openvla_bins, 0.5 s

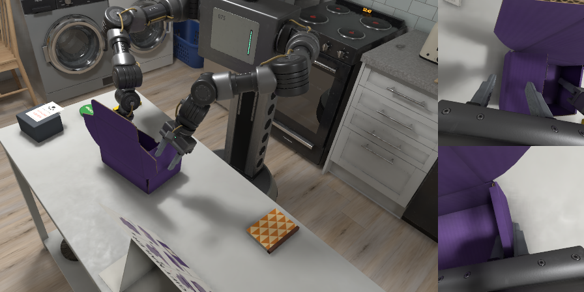R -381 16 1324, -30 87 38, -78 -46 43, 9. L -174 44 1157, -49 73 48, -69 -66 31, 54. Camera 918, 8 -76 -65

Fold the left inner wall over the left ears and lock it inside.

128 128 128 128 128 128 0 102 137 148 121 124 130 127
